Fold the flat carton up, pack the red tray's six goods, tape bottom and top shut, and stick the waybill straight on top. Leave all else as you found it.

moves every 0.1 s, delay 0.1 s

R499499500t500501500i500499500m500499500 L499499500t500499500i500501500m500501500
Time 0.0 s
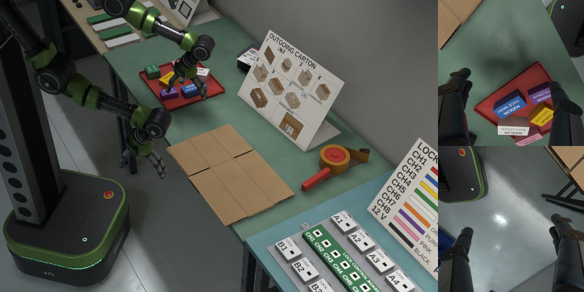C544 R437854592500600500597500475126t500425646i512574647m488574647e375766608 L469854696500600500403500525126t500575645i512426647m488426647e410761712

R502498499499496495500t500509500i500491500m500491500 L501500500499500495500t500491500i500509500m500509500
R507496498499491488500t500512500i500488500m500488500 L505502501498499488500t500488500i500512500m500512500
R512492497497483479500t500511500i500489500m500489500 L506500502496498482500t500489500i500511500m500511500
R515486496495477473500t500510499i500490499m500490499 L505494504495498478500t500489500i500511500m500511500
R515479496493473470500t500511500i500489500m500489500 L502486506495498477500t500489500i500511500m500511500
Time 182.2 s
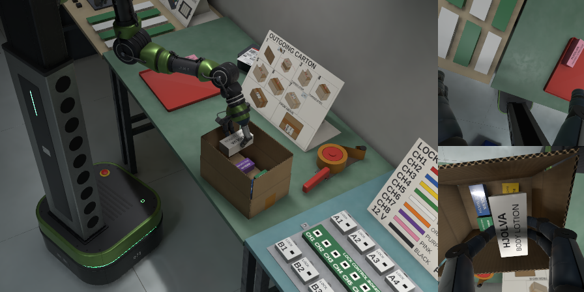C544 R516840608500600500437499577045t500470645i512531647m488531647e428774658 L392829807524597507575486436126t500603627i512398629m488397629e336774734

R498555500
R499546500
R499536500
R499524500
R499512500
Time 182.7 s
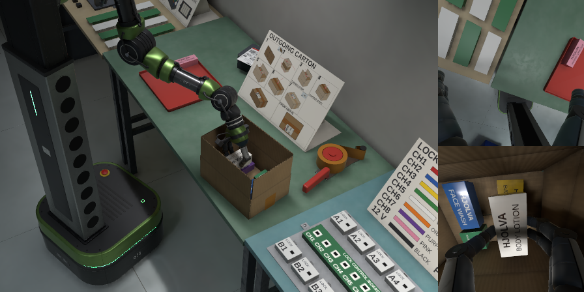C544 R516858608500600500437500577045t500470645i512531647m488531647e432773657 L392829807524597507575486436126t500603627i512398629m488397629e336774734

hold
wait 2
R498499500t500513497i500488497m500488497
Rt500504499i500496499m500496499
Rt500499500i500501500m500501500
Rt500498500i500502500m500502500
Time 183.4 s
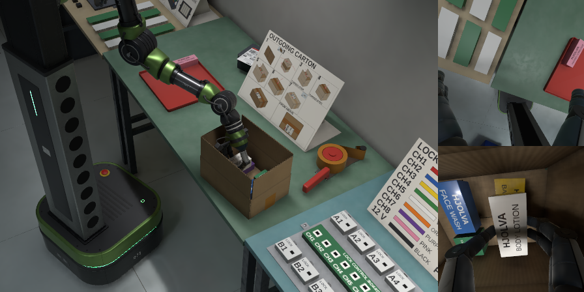C544 R516860608500600500437500577047t500468645i512532647m488532647e432773656 L392829807524597507575486436126t500603627i512398629m488397629e336774734

Rt500497500i500503500m500503500
Rt500496500i500504500m500504500
Rt500490500i500509500m500509500
hold
Rm500505500
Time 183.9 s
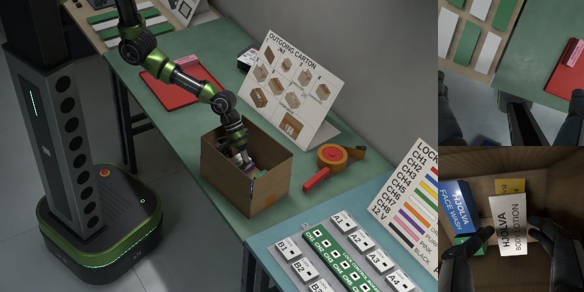C544 R516860608500600500437500577064t500459645i512540647m488540647e432773656 L392829807524597507575486436126t500603627i512398629m488397629e336774734

hold
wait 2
R499497499t500500501
R499487499
R500473499
R502454496
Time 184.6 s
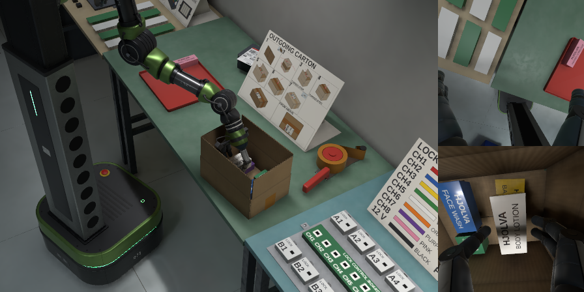C544 R516857608500600500437500577068t500457646i512542647m488541647e431773657 L392829807524597507575486436126t500603627i512398629m488397629e336774734

R505439493
R506428490
R506423490
R502422501
R496427516500502501500
